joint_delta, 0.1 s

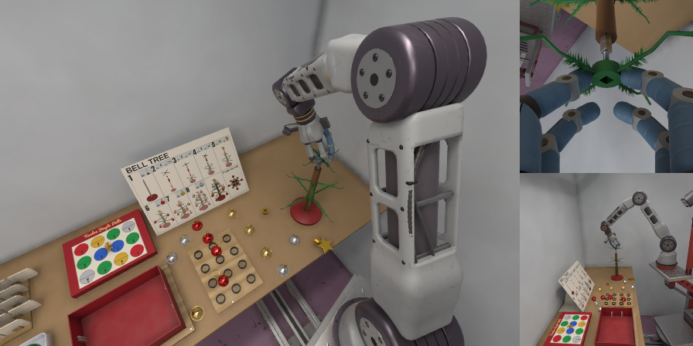R joints 29 28 102 -27 72 49, 579 -319 353, -47 -23 -85, 43 -90 0, 23, tips 18 -19 147, 18 20 147, -18 14 145, -18 -14 145. Torso joints 521. Base. Camera 360 223 939, 43 -46 -78, -73 -68 0

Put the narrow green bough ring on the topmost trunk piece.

R500506505498490505485t500505498i500494498m500500500r500500500
